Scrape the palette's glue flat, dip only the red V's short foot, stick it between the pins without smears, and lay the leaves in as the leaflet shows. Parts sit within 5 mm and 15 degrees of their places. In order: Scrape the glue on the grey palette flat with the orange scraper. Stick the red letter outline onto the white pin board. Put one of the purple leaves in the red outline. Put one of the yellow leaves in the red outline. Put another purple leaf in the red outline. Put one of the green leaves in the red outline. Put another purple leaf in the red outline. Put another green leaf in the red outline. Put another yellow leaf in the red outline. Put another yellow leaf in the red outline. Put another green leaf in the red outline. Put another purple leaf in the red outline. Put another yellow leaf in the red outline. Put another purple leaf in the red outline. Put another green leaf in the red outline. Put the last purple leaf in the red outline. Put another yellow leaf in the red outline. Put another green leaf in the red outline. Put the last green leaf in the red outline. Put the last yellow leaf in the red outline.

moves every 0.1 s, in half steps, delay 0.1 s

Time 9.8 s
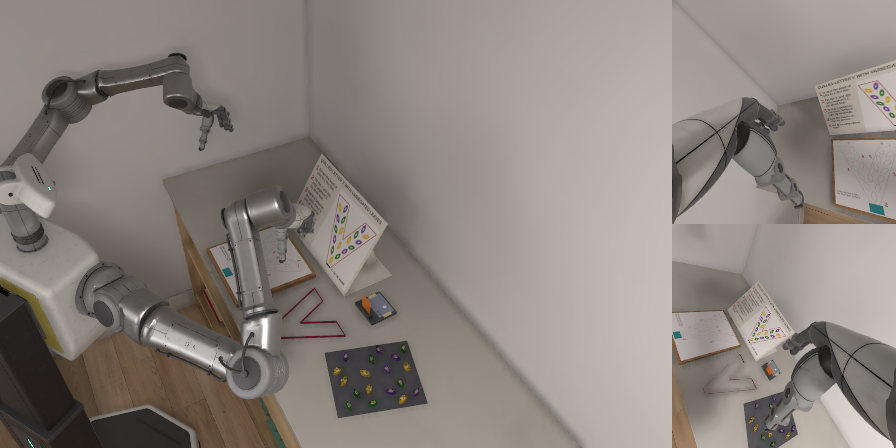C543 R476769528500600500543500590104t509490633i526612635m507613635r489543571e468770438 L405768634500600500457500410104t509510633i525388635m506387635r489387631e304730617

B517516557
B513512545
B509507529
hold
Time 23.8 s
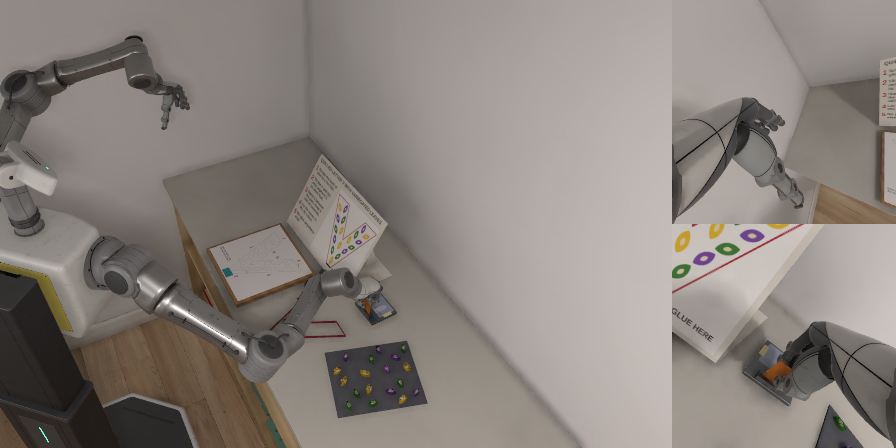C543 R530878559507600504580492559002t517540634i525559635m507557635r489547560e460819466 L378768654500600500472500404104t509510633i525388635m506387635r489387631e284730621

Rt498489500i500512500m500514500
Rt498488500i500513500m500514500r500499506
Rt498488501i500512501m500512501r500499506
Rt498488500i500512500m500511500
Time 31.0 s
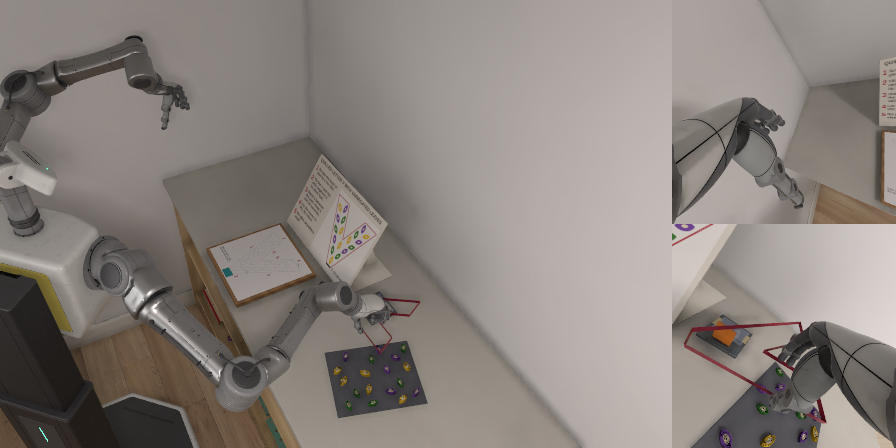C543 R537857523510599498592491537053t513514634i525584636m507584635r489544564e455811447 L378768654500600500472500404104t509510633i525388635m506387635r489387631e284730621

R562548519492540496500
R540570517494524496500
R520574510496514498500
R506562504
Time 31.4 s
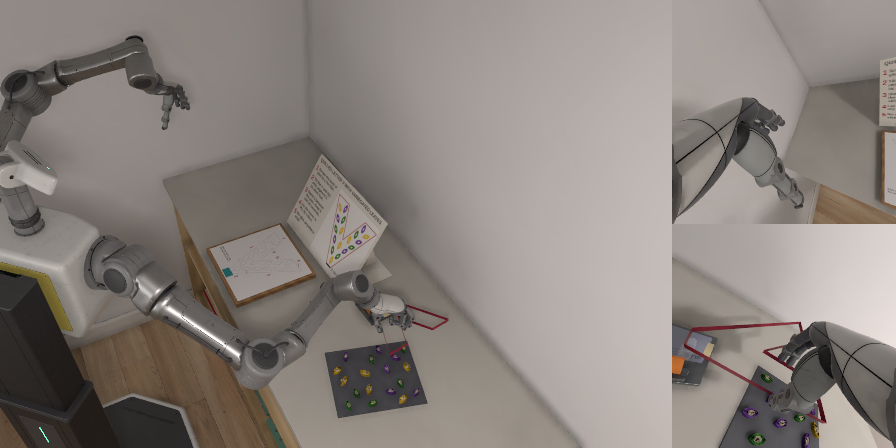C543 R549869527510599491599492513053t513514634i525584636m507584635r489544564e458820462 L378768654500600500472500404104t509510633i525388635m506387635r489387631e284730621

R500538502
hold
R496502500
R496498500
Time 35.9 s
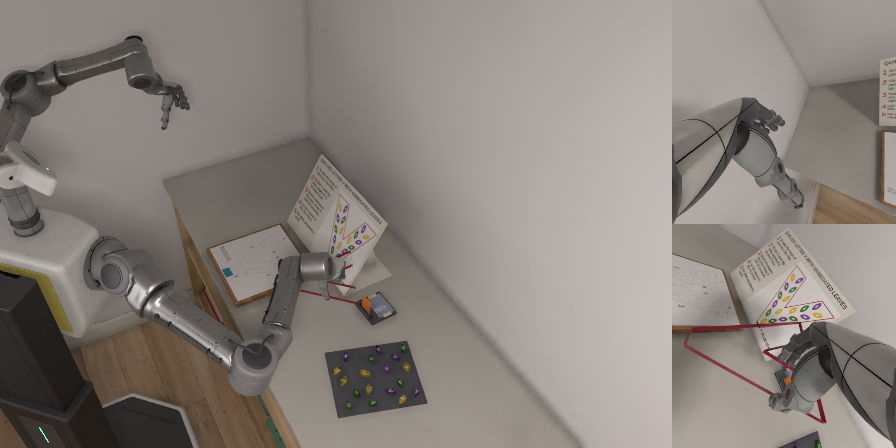C543 R497851554504600500529499596053t513514634i525584636m507584635r489544564e460799447 L378768654500600500472500404104t509510633i525388635m506387635r489387631e284730621

R419524575502472504500
R423526575500474504500
R425528577500478504500
R427530579502482506500
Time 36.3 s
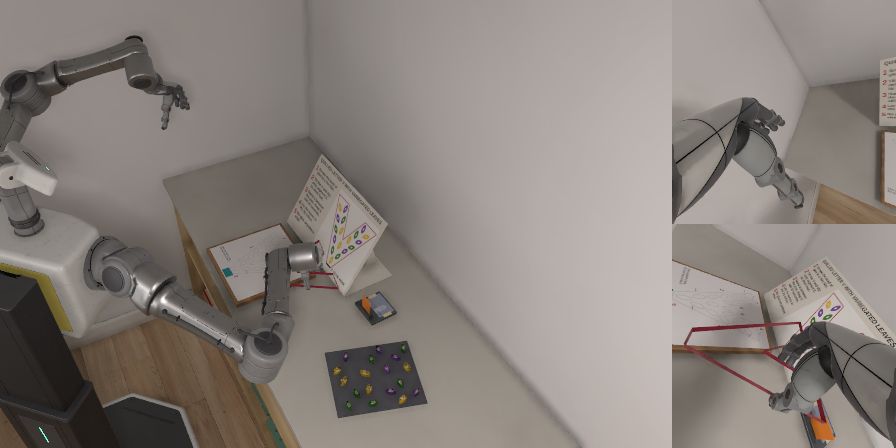C543 R481857569502600500510500600053t513514634i525584636m507584635r489544564e464803459 L378768654500600500472500404104t509510633i525388635m506387635r489387631e284730621

R427532581502484506500
R431532581502486504500
R432534583500488504500
R432538583500492504500
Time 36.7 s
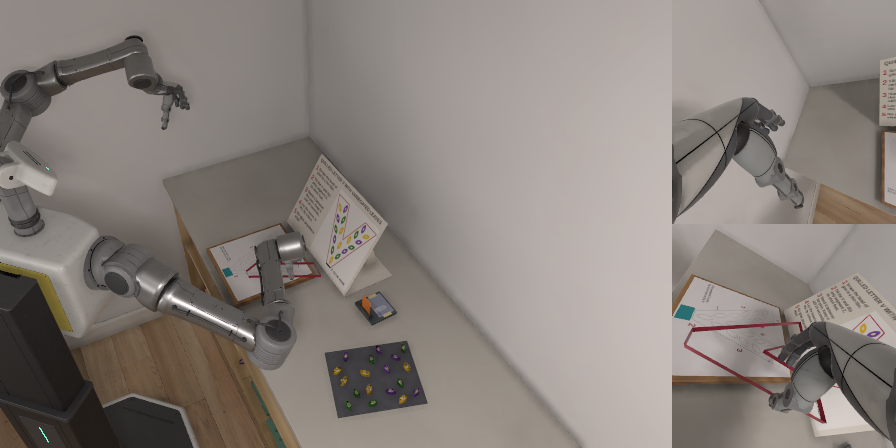C543 R466864586499600500499500600053t513514634i525584636m507584635r489544564e466813475 L378768654500600500472500404104t509510633i525388635m506387635r489387631e284730621

R437540581502494504500
R445540573502496502500
R459538555
R471532535500500500500
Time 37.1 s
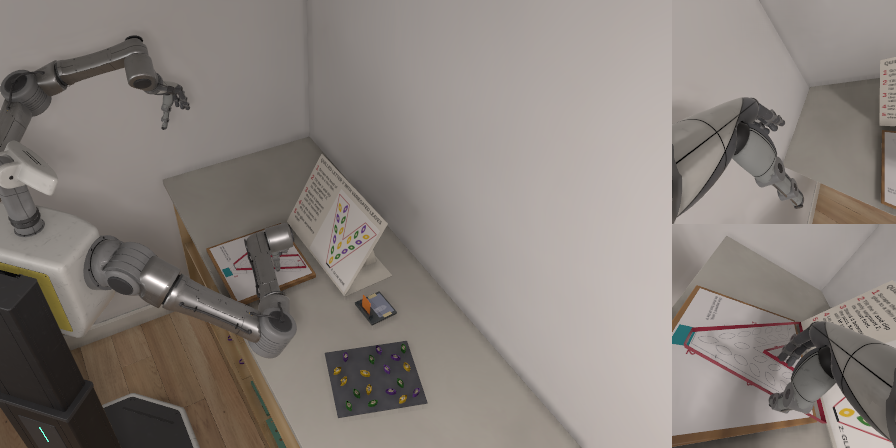C543 R454873602496600499495501600053t513515634i525584636m507584635r489544564e463825490 L378768654500600500472500404104t509510633i525388635m506387635r489387631e284730621

R486518516
hold
hold
hold
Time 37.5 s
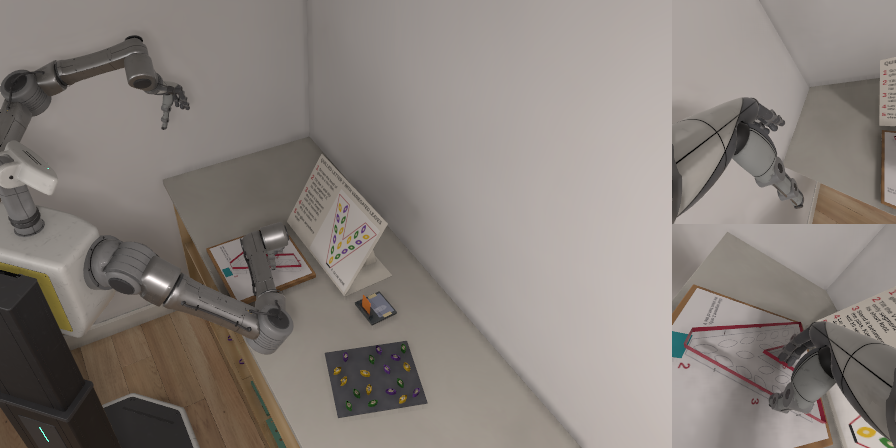C543 R452876605496600499495501600053t513514634i525584636m507584635r489544564e461827492 L378768654500600500472500404104t509510633i525388635m506387635r489387631e284730621

R496500500502500500500
R496504500502498500500
R496506500502498500500
R496506500
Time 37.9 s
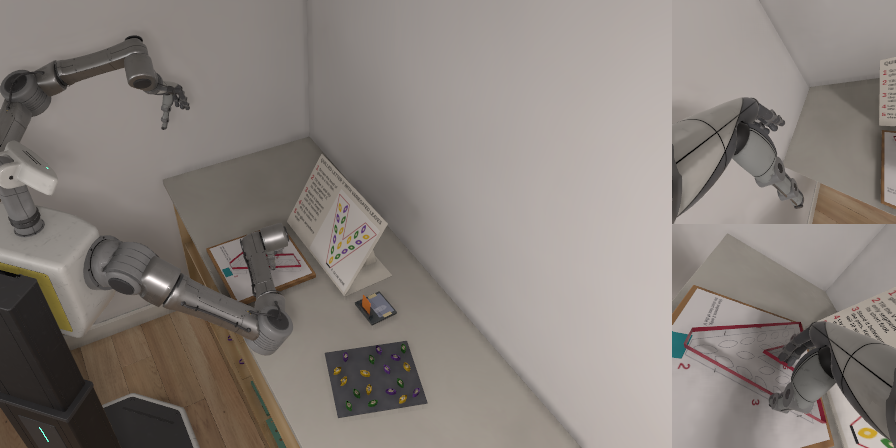C543 R452877605496600500494500600053t513514634i525584636m507584635r489544564e461828492 L378768654500600500472500404104t509510633i525388635m506387635r489387631e284730621

R496508498
R498512498
R498514498
R498512500
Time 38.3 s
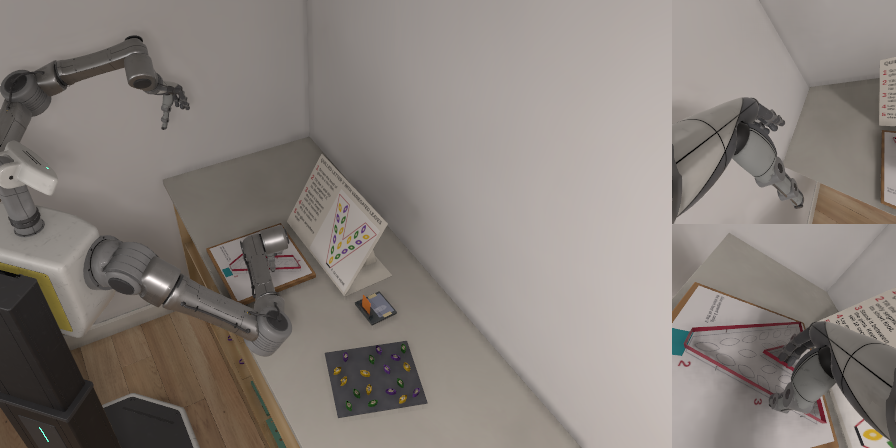C543 R451880605496600500494500600053t513514634i525584636m507584635r489544564e460829492 L378768654500600500472500404104t509510633i525388635m506387635r489387631e284730621

R498508498
R498504498
R498502498
hold
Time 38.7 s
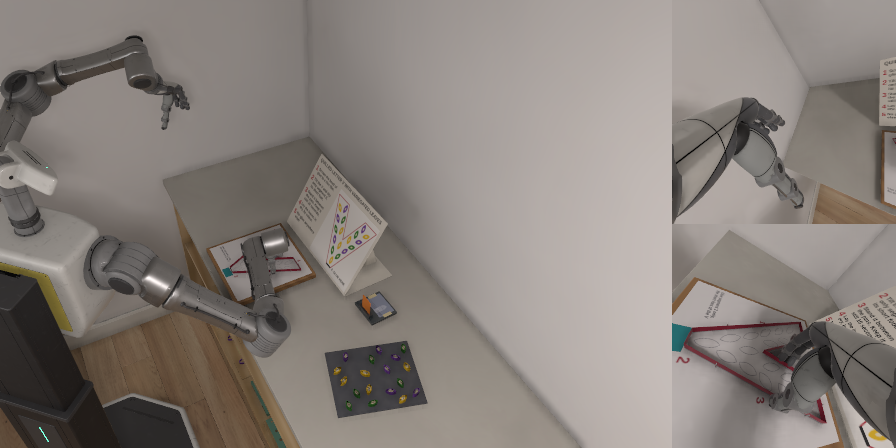C543 R451882605496600500494500600053t513514634i525584636m507584635r489544564e459830492 L378768654500600500472500404104t509510633i525388635m506387635r489387631e284730621

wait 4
R496500498
hold
hold
hold
Rt500503500i500498500m500499500
Rt500501500i500500501m500500501
Rt500499500i500501500m500501500
hold
Rt500499500i500501499m500502500
Rt500499500i500502500m500502500
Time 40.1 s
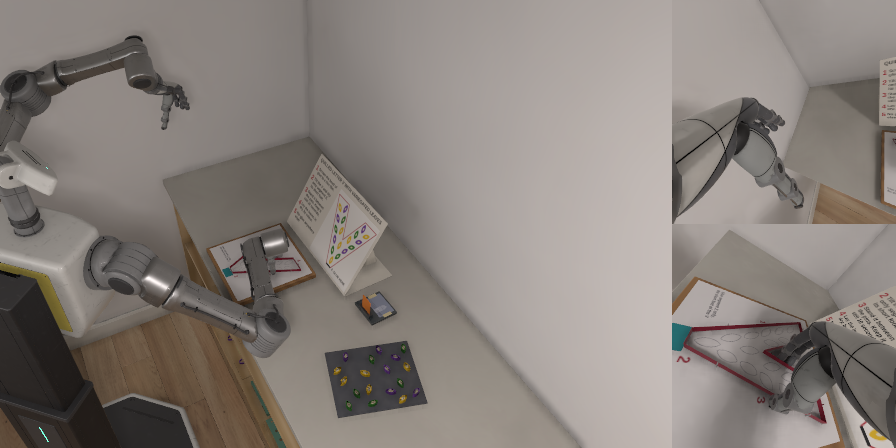C543 R451882605496600500494500600056t512513634i525585636m507585635r489544564e459830492 L378768654500600500472500404104t509510633i525388635m506387635r489387631e284730621

R498498500t499495500i500505500m500507500
Rt499493500i500507500m500510500r500499503
Rm500510501r500499505
Rt500499500r500499506
R498494498t500502500m500504501
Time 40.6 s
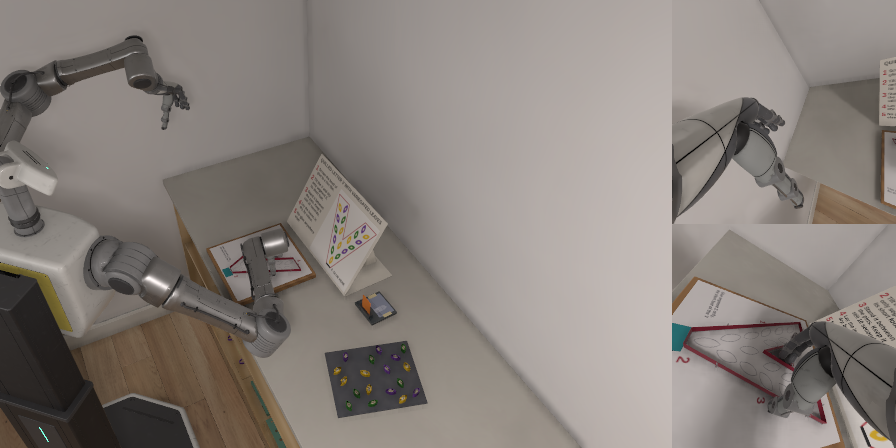C543 R451882605496600500494499600070t511507634i525592636m507594635r489543568e459830492 L378768654500600500472500404104t509510633i525388635m506387635r489387631e284730621

R498488498m500503500
R498474500m500499500r500500501
R498460500m500497500
R498452498m500496500
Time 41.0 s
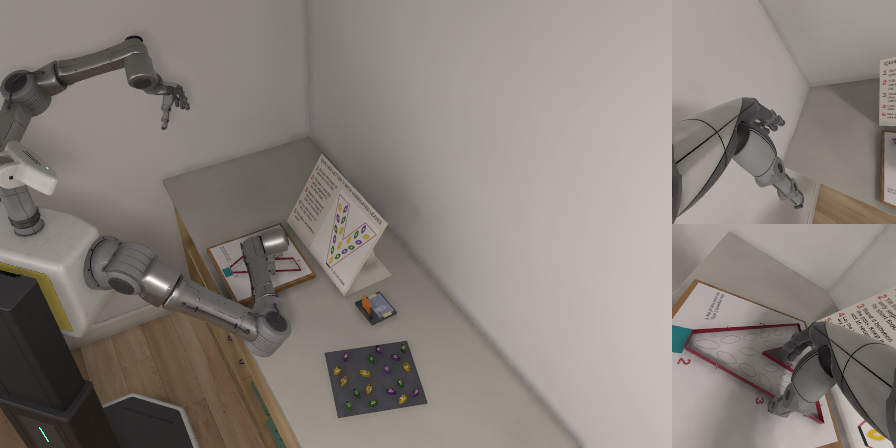C543 R451878605496600500494500600069t512509634i525592636m507596636r489543571e461828492 L378768654500600500472500404104t509510633i525388635m506387635r489387631e284730621

R498448498
R498460498
R498478500
hold
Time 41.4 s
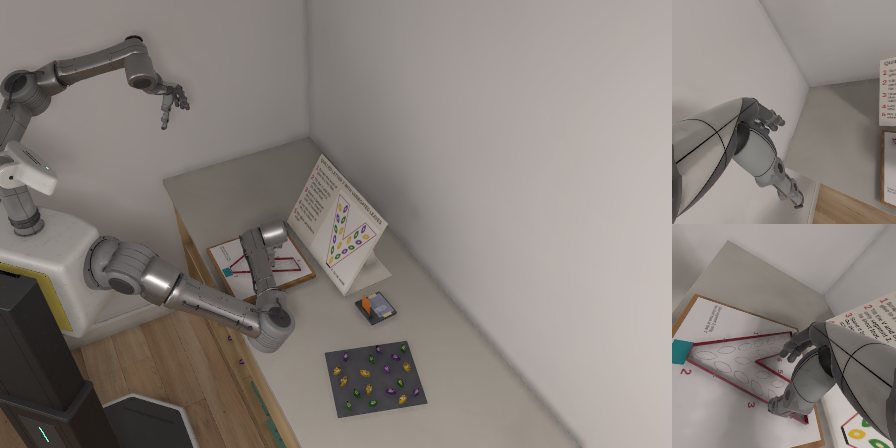C543 R451870605496600500494499600068t512509634i525592636m507593636r489543571e463824492 L378767654500600500472500404104t509510633i525388635m506387635r489387631e284730621

hold
hold
Ri500501500m500499500
Rt499496500i498506501m499487496
Rt498489500i495513500m498464477
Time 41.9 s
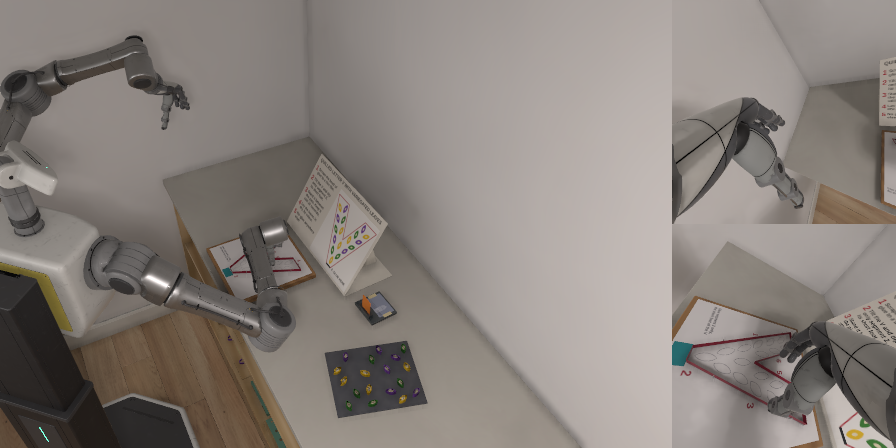C543 R451870605496600500494500600067t512508634i525594636m507590635r489543571e463824492 L378768654500600500472500404104t509510633i525388635m506387635r489387631e284730621

Rt497484499i493515499m499458458
Rt498485499i493513498m501471453
Rm502489468
hold
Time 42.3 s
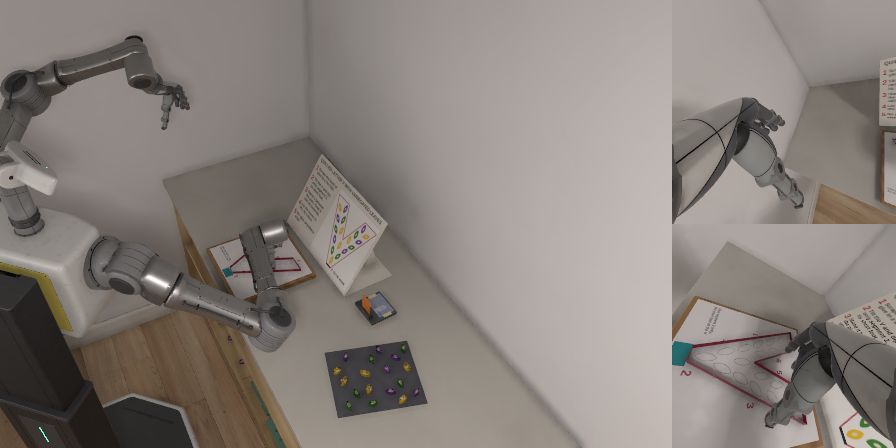C543 R451870605496600500494500600073t509491633i517612634m506548585r489543571e463824492 L378768654500600500472500404104t509510633i525388635m506387635r489387631e284730621

Rm501499495
Rm500500498
Rt501506501i500497501
Rt502510501i500493501
Rt502512501i500491501
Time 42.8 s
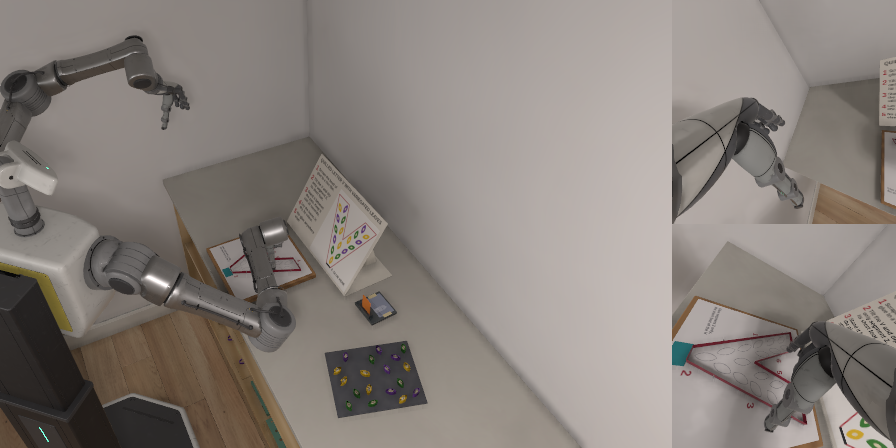C543 R451870605496600500494500600070t509493634i516611635m507547580r489543571e463824492 L378768654500600500472500404104t509510633i525388635m506387635r489387631e284730621

Rt502511500i500490500
Rt502510498i500490500
Rt502510494i499490497
Rt503510491i500489493
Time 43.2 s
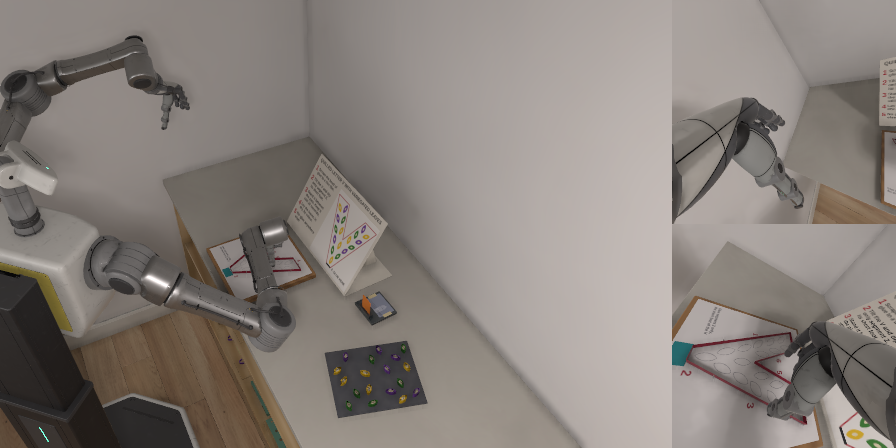C543 R451870605496600500494500600048t512508633i517597636m507547580r489543571e463824492 L378768654500600500472500404104t509510633i525388635m506387635r489387631e284730621

Rt503510490i500490490
Rt502510494i500490491
Rt502509497i501491495
Rt501504500i500500501
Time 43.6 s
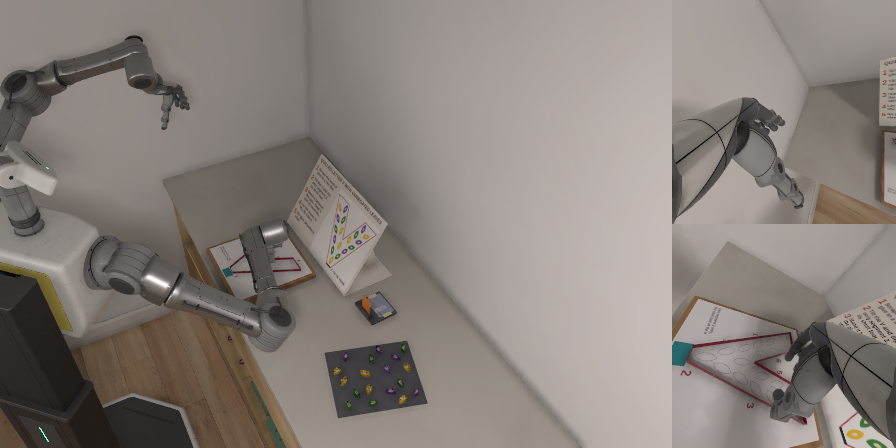C543 R451870605496600500494500600028t515521623i516583625m507547580r489543571e463824492 L378768654500600500472500404104t509510633i525388635m506387635r489387631e284730621

Rt499498502i500498499m500500499r500500499
Rt498492503i500497499m500500501r500500501
Rt499497499i500498498
Rt500502498i500498500m500500501r500500501
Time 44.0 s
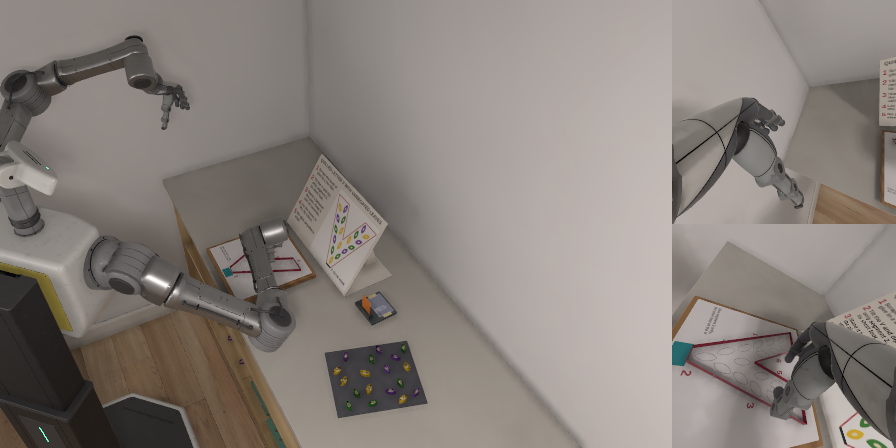C543 R451870605496600500494500600029t514518625i517579624m507547580r489543571e463824492 L378768654500600500472500404104t509510633i525388635m506387635r489387631e284730621

Ri500497500
Rt501504499
hold
Ri500499500
hold
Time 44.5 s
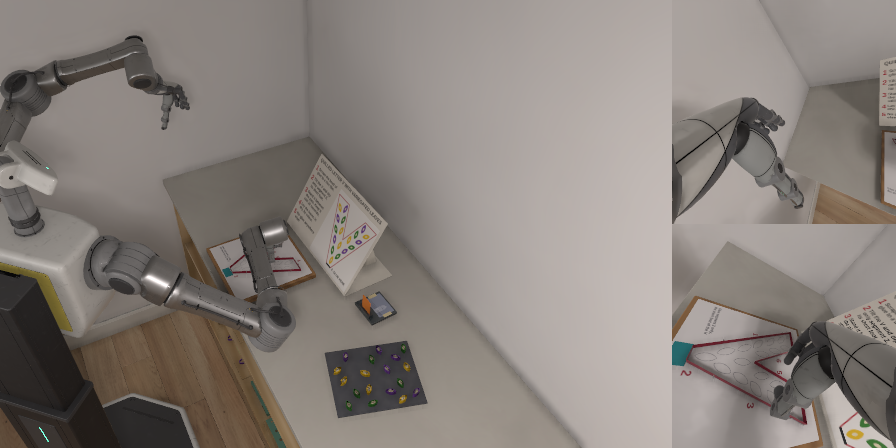C543 R451870605496600500494500600021t515524622i517575624m507547580r489543571e463824492 L378768654500600500472500404104t509510633i525388635m506387635r489387631e284730621

Rt500503499i501496499m500500498r500500498
Rt500501500i500499500m500500499r500500499
Rt500501500i500499500
Rt500502500i499502500m500500501r500500501
Ri500501500
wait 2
R508500482498502500500
R523504464496502500500
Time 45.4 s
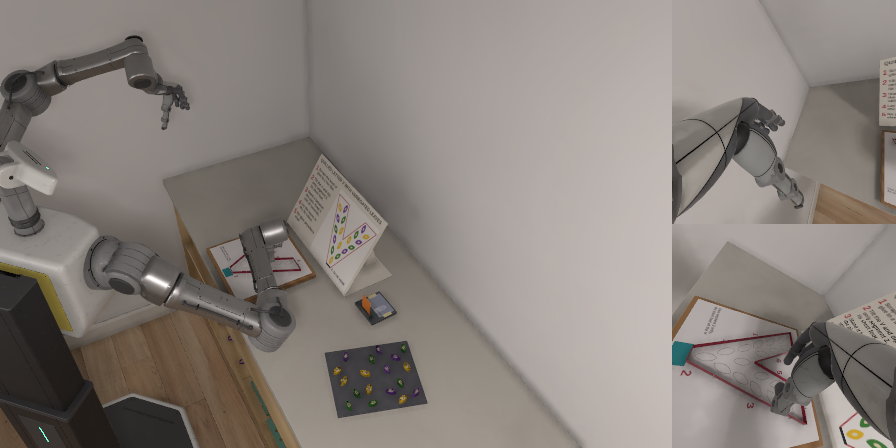C543 R452870604496600500494500600019t516526622i517575623m507547580r489543571e463824491 L378768654500600500472500404104t509510633i525388635m506387635r489387631e284730621

R539506441494498500500
R551508425492492500500
R558508415492484498500e517442442
R558508413492478498500e517434448
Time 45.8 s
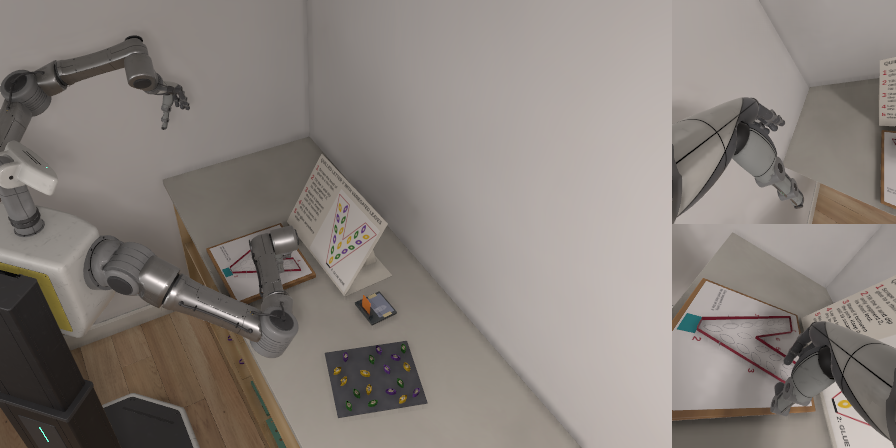C543 R463872590497600495489505599018t516526622i517575623m507547580r489543571e467814480 L378767654500600500472500404104t509510633i525388635m506387635r489387631e284730621

R558506411492472498500e515432454
R558506411492468498500
R558506409492464498500
R556506411494460498500
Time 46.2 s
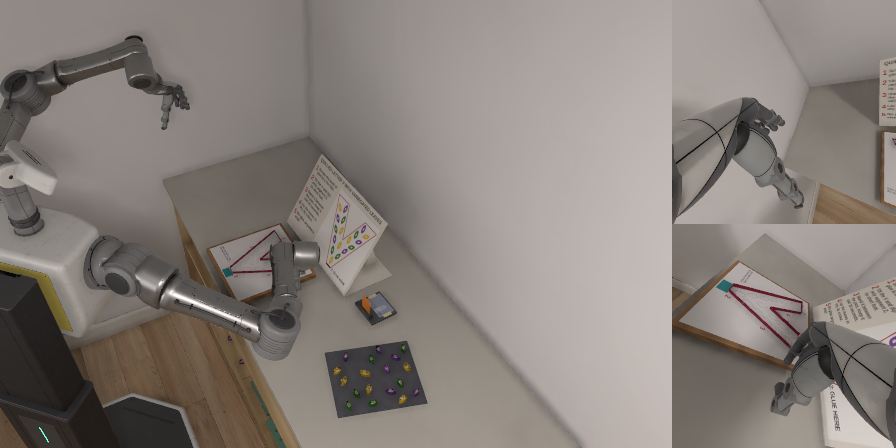C543 R475874571501599490467510594018t516526622i517575623m507547580r489543571e469800470 L378768654500600500472500404104t509510633i525388635m506387635r489387631e284730621

R556506409494456496500
R556506409494454496500
R556504409494452496500
R554506409494450496500
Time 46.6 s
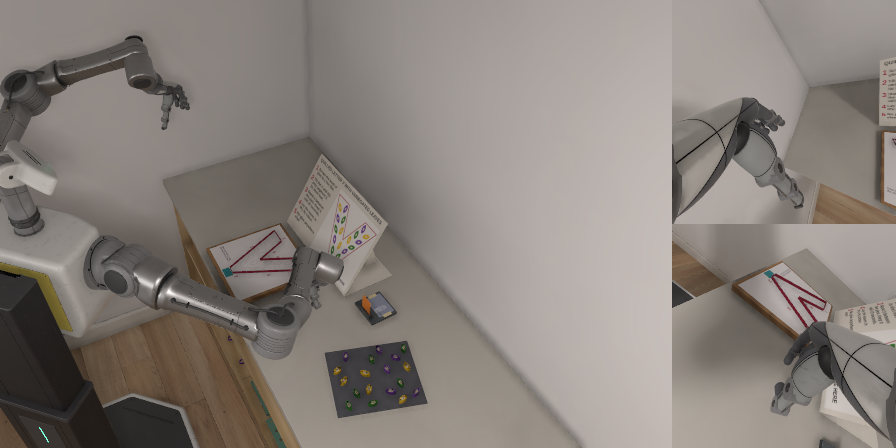C543 R488876553508599489439514578018t516526622i517575623m507547580r489543571e469793465 L378768654500600500472500404104t509510633i525388635m506387635r489387631e284730621

R554506407494446496500
R554506405494444496500
R554506405496442496500
R554508405496440496500
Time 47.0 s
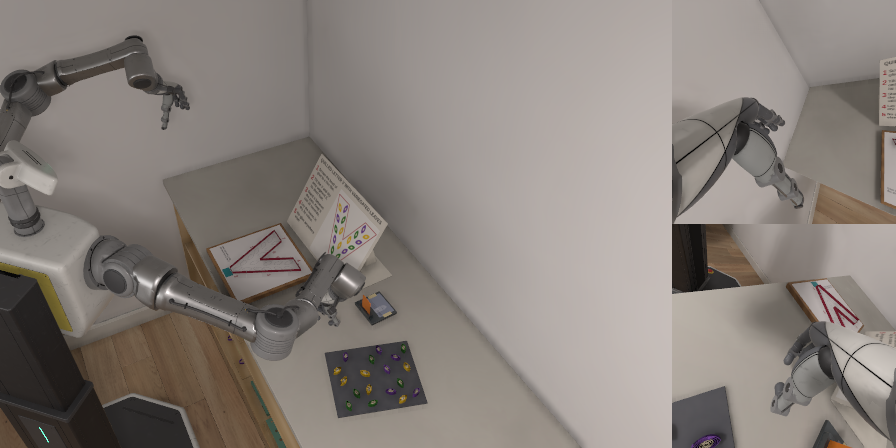C543 R501877534515599492414517548018t516526622i517575623m507547580r489543571e469792464 L378768654500600500472500404104t509510633i525388635m506387635r489387631e284730621

R552508409496440494500
R548510415496442494500
R537510433498452496500
R525512452498466498500
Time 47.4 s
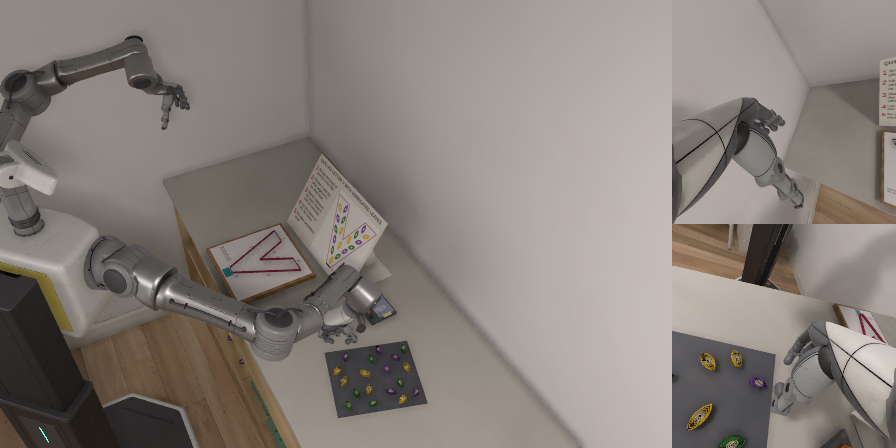C543 R511880518520598499403520511018t516526622i517575623m507547580r489543571e469792464 L378768654500600500472500404104t509510633i525388635m506387635r489387631e284730621

R510506474496482498500
R502502490
hold
hold
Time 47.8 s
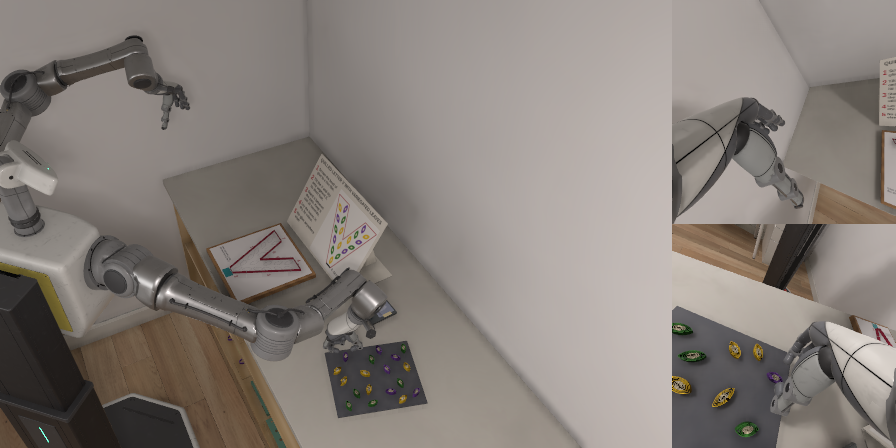C543 R513881515521598499402521503018t516526622i517575623m507547580r489543571e469793464 L378768654500600500472500404104t509510633i525388635m506387635r489387631e284730621

R496516498500496500500t500501500i500498500
R496532498500492500500t501504500i501495500
R496534500500492500500
R498524500t501504500i501495500
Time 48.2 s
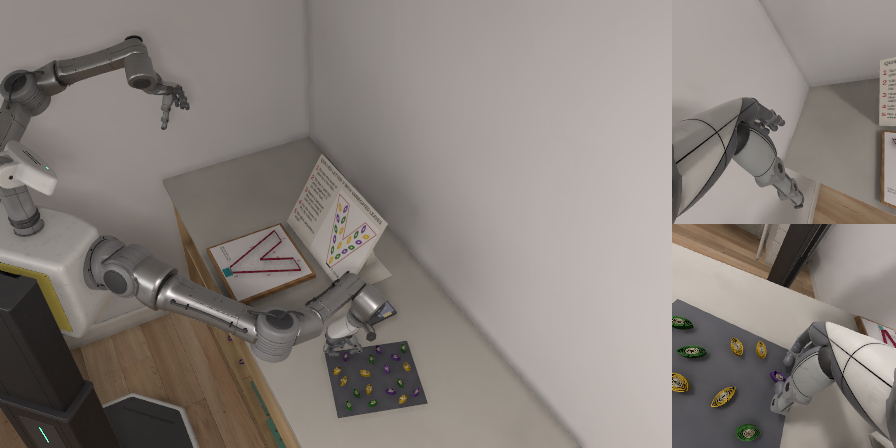C543 R513886515520598500402520499014t516529622i518571624m507547580r489543571e469797466 L378768654500600500472500404104t509510633i525388635m506387635r489387631e284730621

R496512500t501504500i500495500
Rt501504500i500495500
Rt501504500i500495500
Rt501504500i501495500
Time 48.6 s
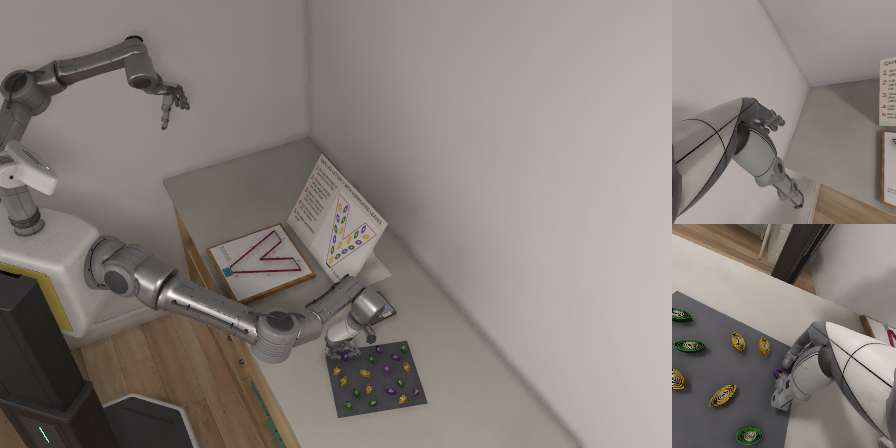C543 R513888515521598500402521499006t517534622i518566624m507547580r489543571e468799466 L378768654500600500472500404104t509510633i525388635m506387635r489387631e284730621

Rt501504500i501495500
Rt501504500i501495500
Rt500499500i500498500
R498496498t500502499i500497498m500500499r500500499
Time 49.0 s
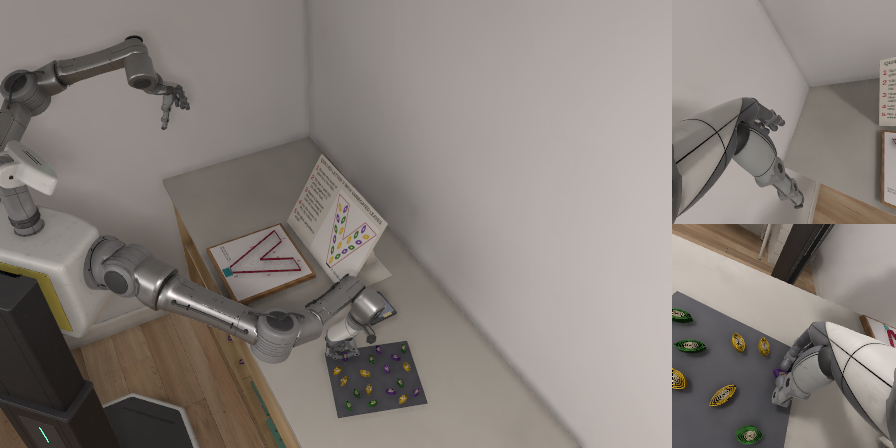C543 R513888515521598500402521499002t517536622i519562624m507547580r489543571e468798466 L378768654500600500472500404104t509510633i525388635m506387635r489387631e284730621

R498492498m500500497r500500497
R498488498t500504500m500500496
R496478498t500504499r500500497
R496468500m500500497r500501497
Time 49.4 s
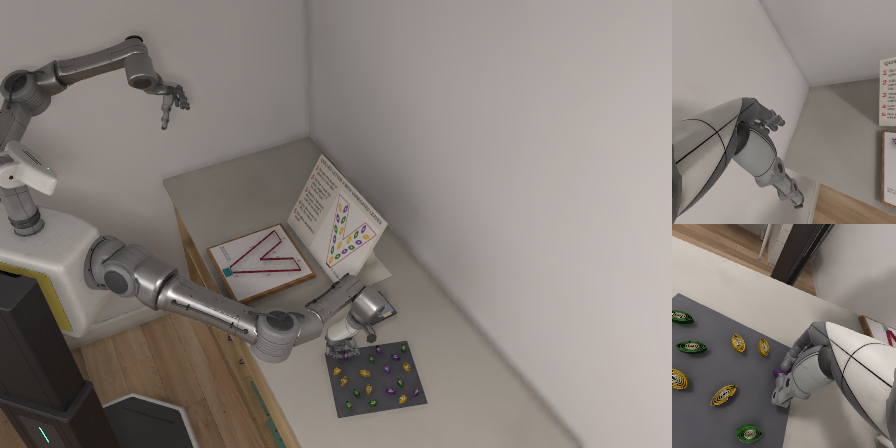C543 R513886515521598500402521499002t517536622i519562623m507547577r489543568e469797466 L378768654500600500472500404104t509510633i525388635m506387635r489387631e284730621

R492456510500502500500t500503499
R486450524500508502500m500500498r500501498
R475454550500516504500
R465464573502524506500e510496524
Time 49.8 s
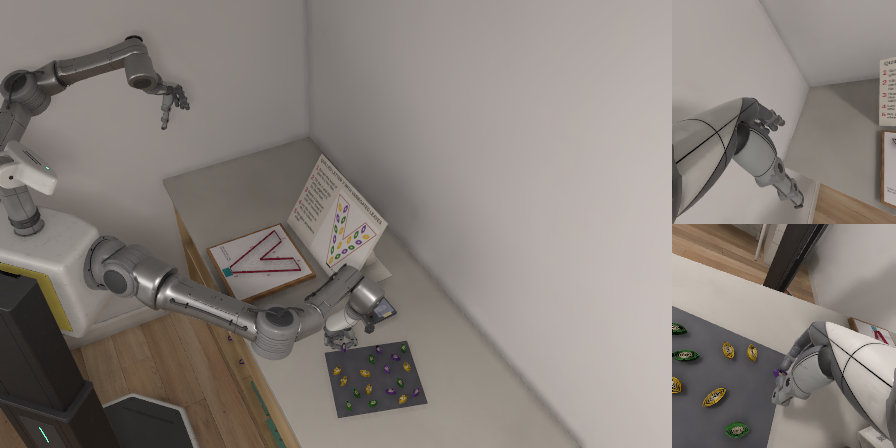C543 R510877520520598499402520504002t517536622i519562623m507547574r489544566e470792466 L378767654500600500472500404104t509510633i525388635m506387635r489387631e284730621

R456478589502528508500
R452486593502530508500
R450492595502532508500
R452496595504532506500
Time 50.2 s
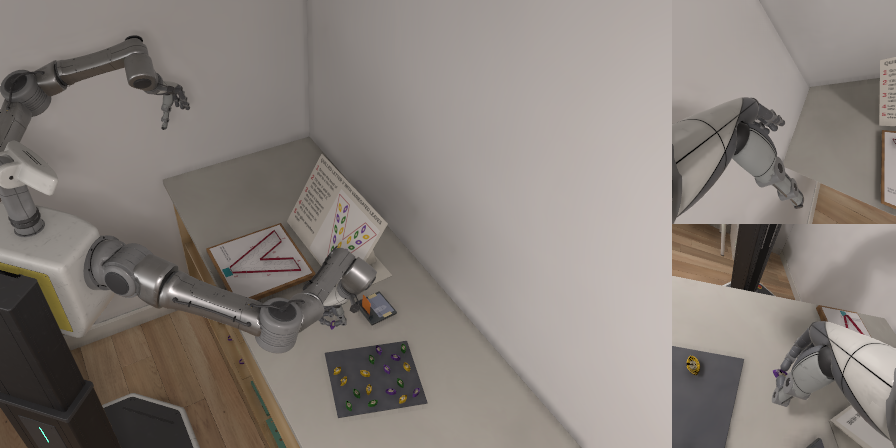C543 R501874539514599495404515525002t517536622i519562623m507547574r489544566e471795472 L378768654500600500472500404104t509510633i525388635m506387635r489387631e284730621

R450498595504530506500
R452498595504530506500
R450500595506530506500
R450500595506532506500
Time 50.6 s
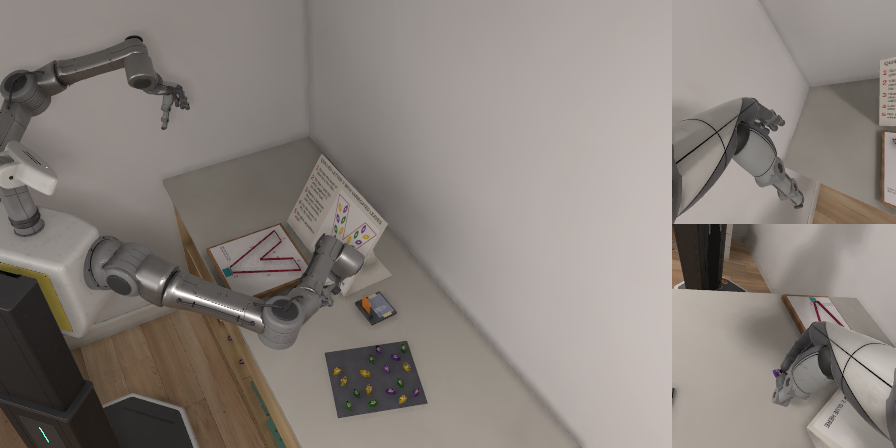C543 R491874559508599494412510546002t517536622i519562623m507547574r489544566e471801479 L378768654500600500472500404104t509510633i525388635m506387635r489387631e284730621

R450500593506532504500
R452500595506530504500
R452502595506530504500
R450502595506530504500e495530548
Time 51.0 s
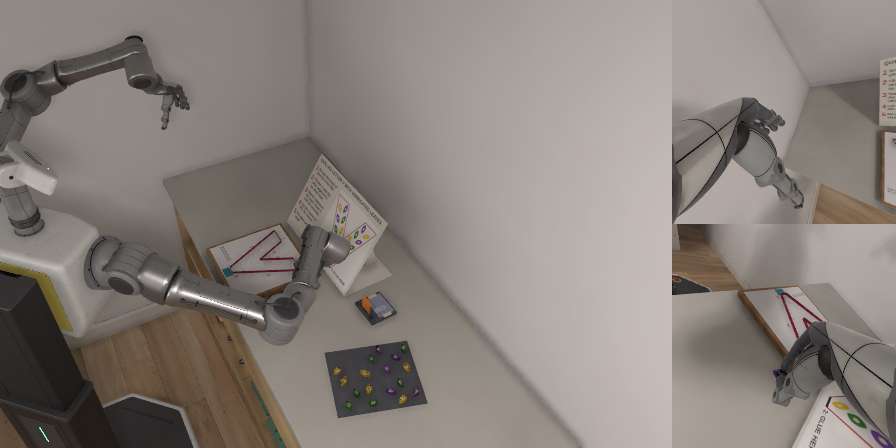C543 R481875579503600495424506564002t517536622i519562623m507547574r489544566e470809487 L378768654500600500472500404104t509510633i525388635m506387635r489387631e284730621

R450502593506530502500e493530548
R452502593506530502500
R452504591508530502500
R454504583508528500500
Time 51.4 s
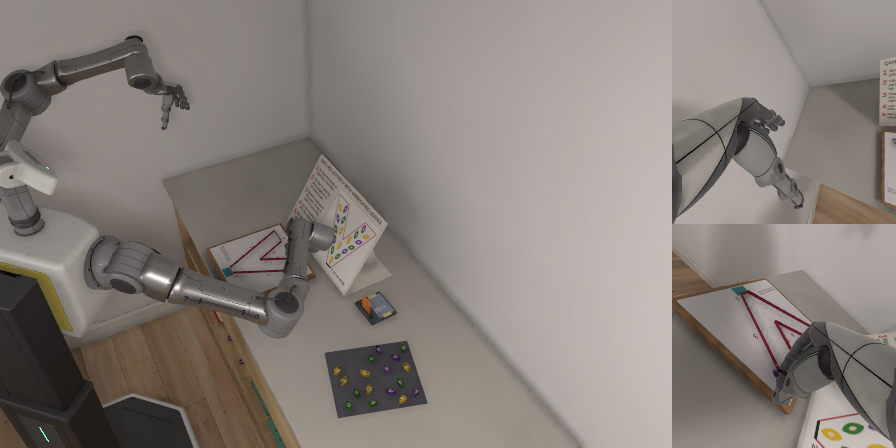C543 R471876599500600497439502579002t517537622i519562623m507547574r489544566e468815497 L378768654500600500472500404104t509510633i525388635m506387635r489387631e284730621

R463506565506522500500
R473508546504514500500
R486506522
R494502506
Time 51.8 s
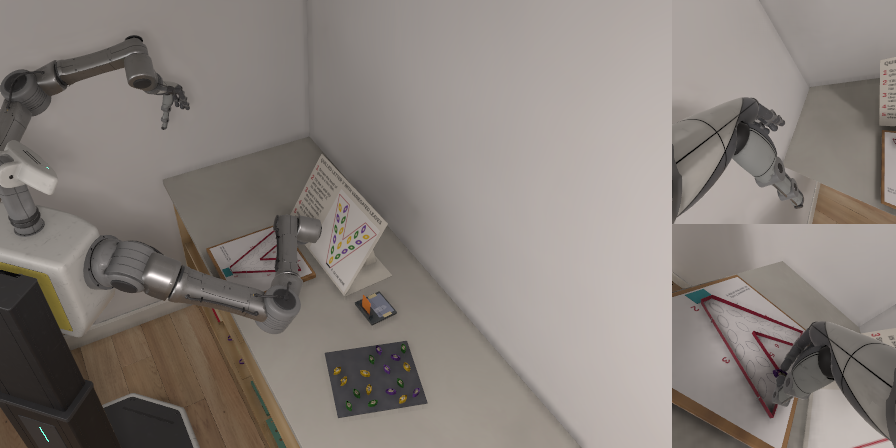C543 R465877609499600499448500586002t517537622i519562623m507547574r489544566e466820503 L378768654500600500472500404104t509510633i525388635m506387635r489387631e284730621

hold
R498498498502502500500
hold
hold
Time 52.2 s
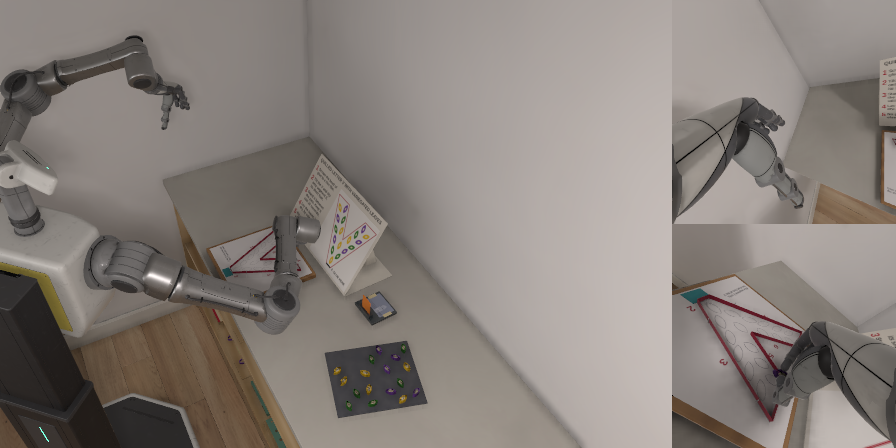C543 R465877609499600500449499586002t517537622i519562623m507547574r489544566e466820503 L378768654500600500472500404104t509510633i525388635m506387635r489387631e284730621

R498504498500498498500
R496510498
R496516498
R498518498
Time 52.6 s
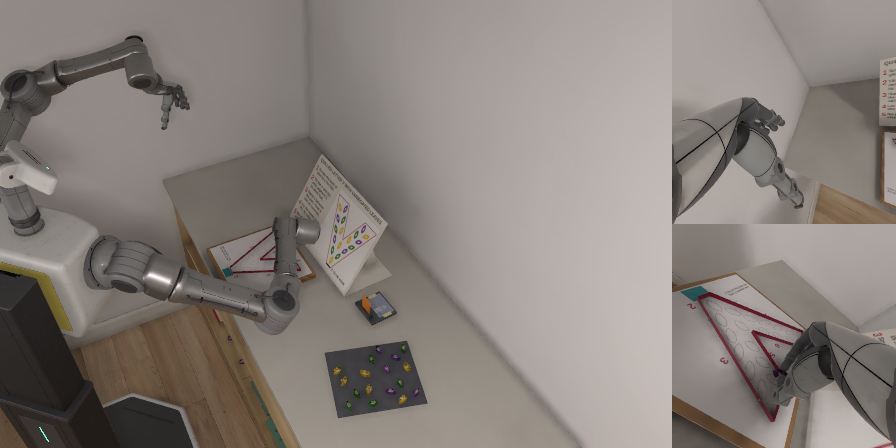C543 R465880609500600500448500586002t517537622i519562623m507547574r489544566e465821503 L378768654500600500472500404104t509510633i525388635m506387635r489387631e284730621

R498514498
R496508500
hold
R498500498
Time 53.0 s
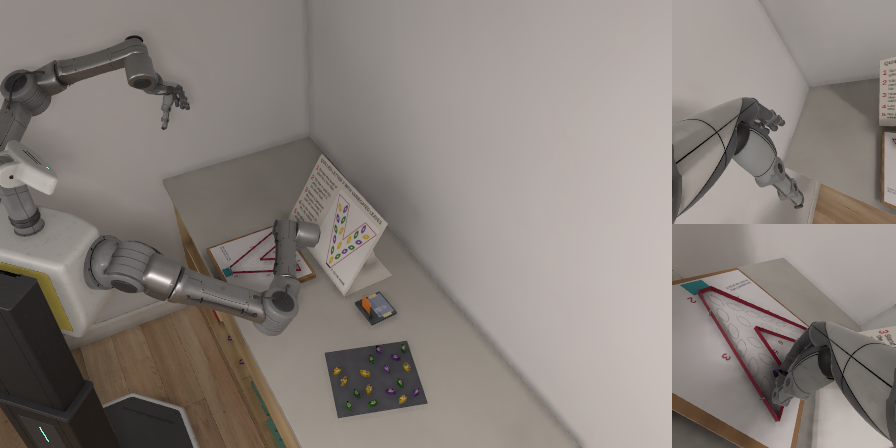C543 R465882609500600500448500585002t517537622i519562623m507547574r489544566e464822503 L378768654500600500472500404104t509510633i525388635m506387635r489387631e284730621

hold
hold
R498496500t500502499i500499500
R498494500t500501500
R498490500t500499500i500501500
